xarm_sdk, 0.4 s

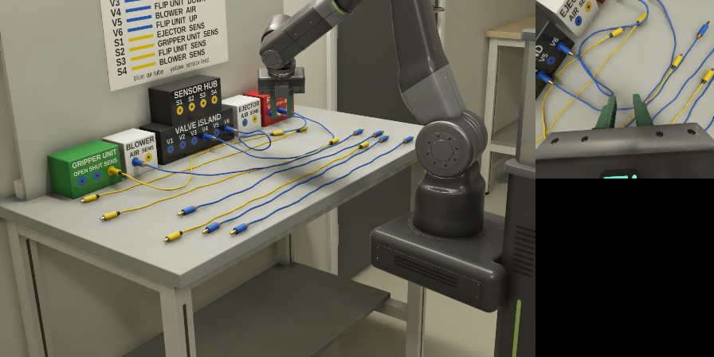R 551 5 114, 30 -26 -92, -67 -74 0, 26. Base. Camera -733 1213 589, 70 -63 -35, -68 -73 -4
arm.set_servo_cartesian([551.1, 4.8, 114.2, -179.7, -23.4, -42.3])
arm.set_gripper_position(203)
base.move(0.0, 0.0, 0.0)

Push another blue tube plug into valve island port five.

arm.set_servo_cartesian([530.0, -94.7, 114.1, -180.0, -24.0, -58.0])
base.move(0.2, 0.1, 0.0)
